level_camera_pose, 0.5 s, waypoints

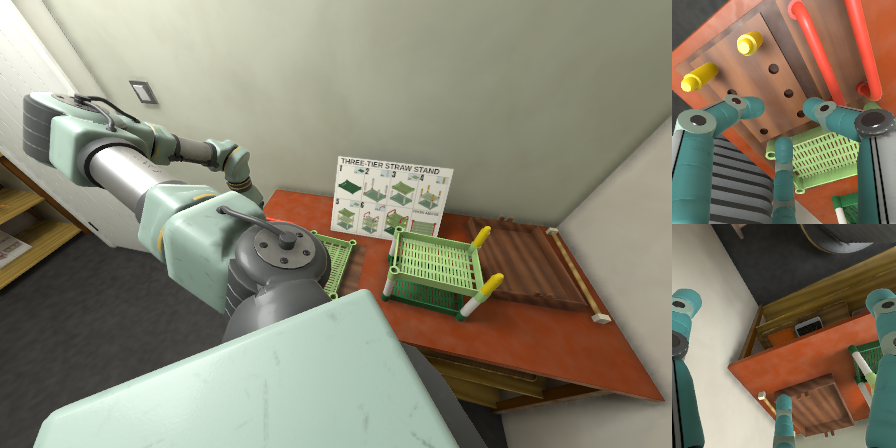R 430 377 -56, 0 100 0, -38 0 92, 142, tips 0 -82 147, 71 41 147, -71 41 147. L -269 534 525, 1 100 0, 26 0 97, 40, tips 0 28 147, 24 -14 147, -24 -14 147. Base. Head 67 46. Camera 698, 0 71 70, 100 0 0
R607594236500600500462500592142t500500500i500500500m500500500 L433633381501600500526500597040t500500500i500500500m500500500 B500500500 E500500

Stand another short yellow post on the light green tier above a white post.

L416643382500600500526500597039m501500500 E499500
